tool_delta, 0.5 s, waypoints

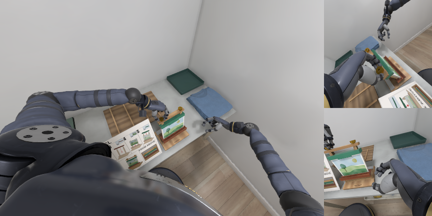R 283 643 297, -74 65 -18, -23 0 97, 25, tips 16 27 124, 23 68 126, 7 67 125, -10 40 66, -22 39 60. L -6 548 309, 11 98 -17, -94 5 -34, 20, tips 16 -30 124, 24 -66 125, 7 -65 125, -10 -41 58, -22 -41 53. Base. Head 22 55. Camera 1587, 0 82 57, 100 0 0

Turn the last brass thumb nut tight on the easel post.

R500500500500500500499t500500500i500500500m500500500r500500500l500500500 L501499500500501444508t500503500i500497500m500497500r500500502l500500502 B500500500 E499500
